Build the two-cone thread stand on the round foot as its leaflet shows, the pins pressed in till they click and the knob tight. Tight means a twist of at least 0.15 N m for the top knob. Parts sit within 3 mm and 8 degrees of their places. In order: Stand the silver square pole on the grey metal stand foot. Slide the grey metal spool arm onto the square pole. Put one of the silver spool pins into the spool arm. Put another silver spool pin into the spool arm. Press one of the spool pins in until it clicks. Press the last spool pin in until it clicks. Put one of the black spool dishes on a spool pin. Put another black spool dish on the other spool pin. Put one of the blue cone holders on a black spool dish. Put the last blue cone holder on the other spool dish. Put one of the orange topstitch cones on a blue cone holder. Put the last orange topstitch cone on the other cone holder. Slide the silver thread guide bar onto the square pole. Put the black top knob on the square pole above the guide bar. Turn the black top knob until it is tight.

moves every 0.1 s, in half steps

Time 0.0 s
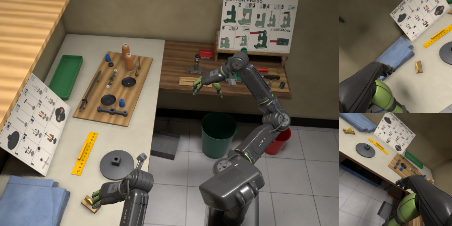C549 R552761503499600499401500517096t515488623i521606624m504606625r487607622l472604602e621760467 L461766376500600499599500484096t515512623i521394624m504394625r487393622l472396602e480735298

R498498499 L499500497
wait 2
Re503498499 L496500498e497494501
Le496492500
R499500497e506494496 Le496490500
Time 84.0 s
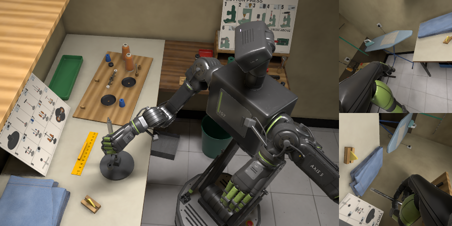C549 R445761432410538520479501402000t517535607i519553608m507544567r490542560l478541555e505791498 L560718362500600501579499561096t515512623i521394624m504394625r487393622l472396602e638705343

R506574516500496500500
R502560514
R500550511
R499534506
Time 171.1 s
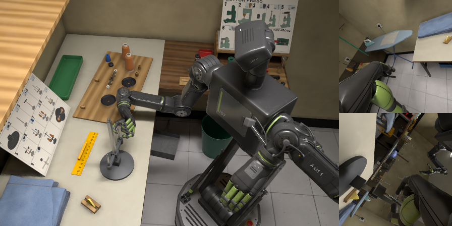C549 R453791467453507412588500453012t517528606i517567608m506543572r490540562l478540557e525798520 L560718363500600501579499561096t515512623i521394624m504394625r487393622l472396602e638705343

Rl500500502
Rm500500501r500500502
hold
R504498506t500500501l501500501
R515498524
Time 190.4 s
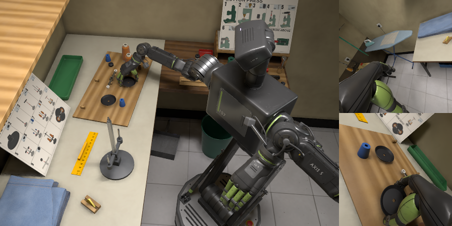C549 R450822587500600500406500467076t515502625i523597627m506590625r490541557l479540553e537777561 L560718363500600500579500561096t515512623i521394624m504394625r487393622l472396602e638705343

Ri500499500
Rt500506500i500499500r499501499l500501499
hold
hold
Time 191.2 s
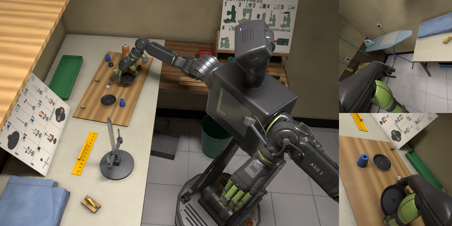C549 R450813584500600500407500464075t515502625i523595626m506589626r490543556l478542551e537775563 L560718363500600500579500561096t515512623i521394624m504394625r487393622l472396602e638705343

R471430428500480500500
R464446409500476500500
R461456401500472500500
R461458401499472502500
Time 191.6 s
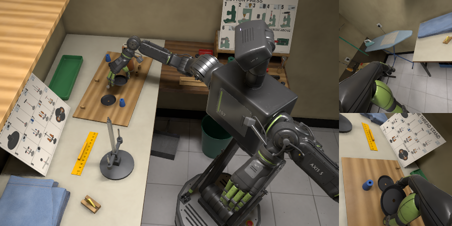C549 R442799563500600501416501446075t515502625i523595626m506589626r490543556l478542551e532773564 L560718363500600500579499561096t515512623i521394624m504394625r487393622l472396602e638705343

R461458401499472502500
R463460402498472499500
R463458402498472499500
R462458404500472500500
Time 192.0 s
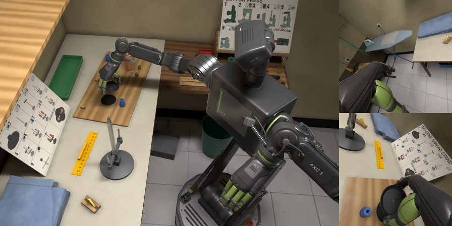C549 R434791542501600501429501429075t515502625i523595626m506589626r490543556l478542551e520769563 L560718363500600500579499561096t515512623i521394624m504394625r487393622l472396602e638705343

R463458402499472502500
R461458401497472501500
R461458401497472501500e433450492
R463458402499472502500
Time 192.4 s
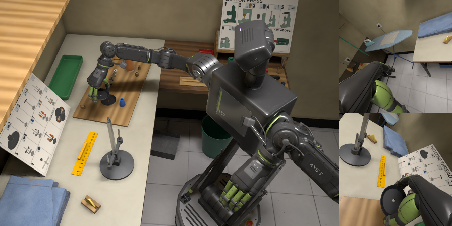C549 R426782520500600501446501416075t515502625i523595626m506589626r490543556l478542551e506759562 L560718363500600500579499561096t515512623i521394624m504394625r487393622l472396602e638705343

R467460408499474502500
R470462416497478501500
R472466421497480501500
R474468427499480502500e446468460
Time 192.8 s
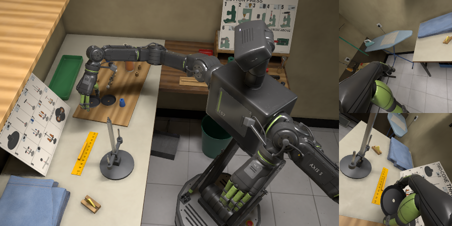C549 R420776504501600501459501409075t515502625i523595626m506589626r490543556l478542551e493749556 L560718363500600500579499561096t515512623i521394624m504394625r487393622l472396602e638705343

R474468431499480502500e449486448
R472466426497478501500
R470464412497476501500
R471458404499474502500
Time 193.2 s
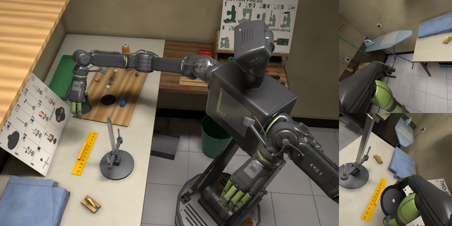C549 R414769488500600501475501403075t515502625i523595626m506589626r490543556l478542551e480747540 L560718363500600500579499561096t515512623i521394624m504394625r487393622l472396602e638705343

R474456398499470502500
R487460398499466502500
R505468397502464501500t501508500
R525478406502464501500
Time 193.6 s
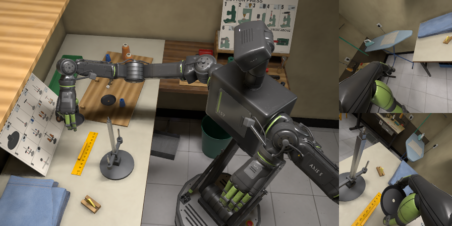C549 R412761463500600502503502400074t515503625i523595626m506589626r490543556l478542551e471742517 L560718363500600501579499561096t515512623i521394624m504394625r487393622l472396602e638705343

R545488415499462502500
R564500426499462502500
R578510434500462500500
R586514440498462499500
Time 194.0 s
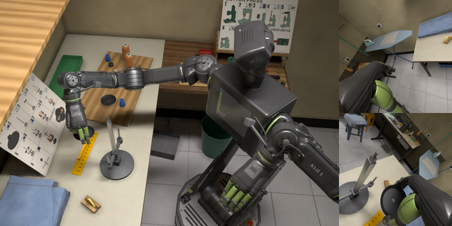C549 R426762447498600501532502405074t516503625i523595626m506589626r490543556l478542551e470744508 L560718363500600501579499561096t515512623i521394624m504394625r487393622l472396602e638705344

R592516443498462499500t499507500i500499500m500493499
R590524446500466500500
R578536454501470498500
R556544468499478497500
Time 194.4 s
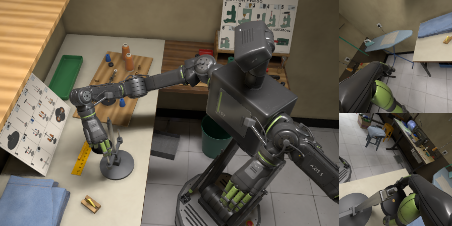C549 R443768438498600501552502415074t516502624i523595626m506589625r490543556l478542551e473752504 L560718363500600501579499561096t515512623i521394624m504394625r487393622l472396602e638705344

R528544486498490499500
R510532498500496500500
R501514503
R499502502
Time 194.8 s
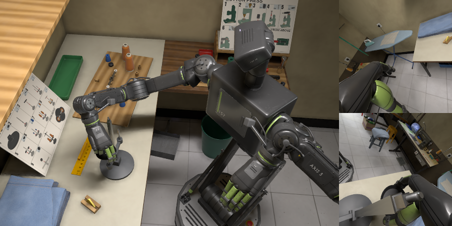C549 R446775436498600501557502418074t516502624i523595626m506589625r490543556l478542551e474756504 L560718363500600501579499561096t515512623i521394624m504394625r487393622l472396602e638705343

hold
hold
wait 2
R502496505
hold
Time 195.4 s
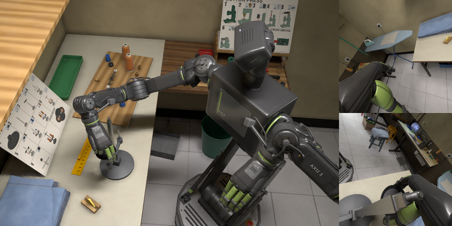C549 R446775436498600501557502418074t516502624i523595626m506589625r490543556l478542551e474756504 L560718363500600501579499561096t515512623i521394624m504394625r487393622l472396602e638705343

R503498503t498508500
hold
hold
hold
R501502503
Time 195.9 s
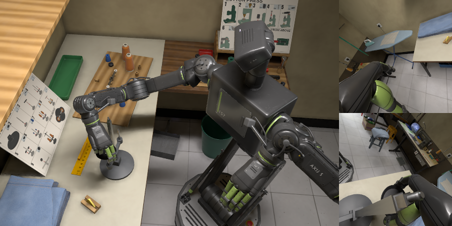C549 R446775436498600501557502418074t514502624i523595626m506589625r490543556l478542551e474756504 L560718363500600501579499561096t515512623i521394624m504394625r487393622l472396602e638705343

R503506503
R503508503502500501500
R503508503504500502500
R504508502
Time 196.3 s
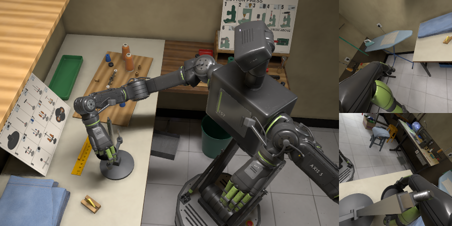C549 R446777436498600502557503418074t514502624i523595626m506589625r490543556l478542551e475757505 L560718363500600501579499561096t515512623i521394624m504394625r487393622l472396602e638705343

R504508502502500501500
R501508503t501508501
R501508503
R501508503
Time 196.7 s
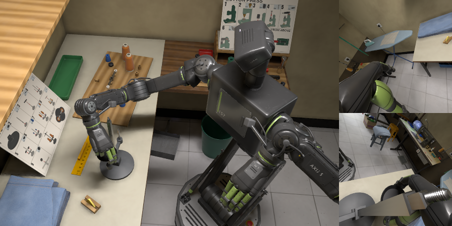C549 R446779436498600504557504418074t515502624i523595626m506589625r490543556l478542551e475758505 L560718363500600501579499561096t515512623i521394624m504394625r487393622l472396602e638705343

R502508501
R502508501
R502506501
R501504503
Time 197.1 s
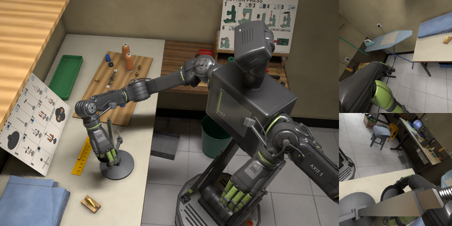C549 R446781436498600503557504418074t515502625i523595626m506589625r490543556l478542551e476759505 L560718363500600501579499561096t515512623i521394624m504394625r487393622l472396602e638705343

hold
hold
hold
R501514503
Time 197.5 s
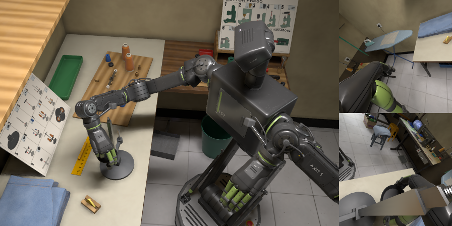C549 R446782436497600503557504418074t515502625i523595626m506589625r490543556l478542551e476759505 L560718363500600501579499561096t515512623i521394624m504394625r487393622l472396602e638705343

R501532503
R502542501
R502542501
R501540503501500503500
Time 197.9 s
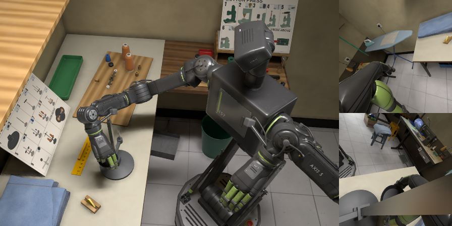C549 R446792436497600504556504418074t515502625i523595626m506589625r490543556l478542551e477762506 L560718363500600501579499561096t515512623i521394624m504394625r487393622l472396602e638705343

R501534503
R501526503
R501518503t499506500m500495500
R502508501t500502500m500498500
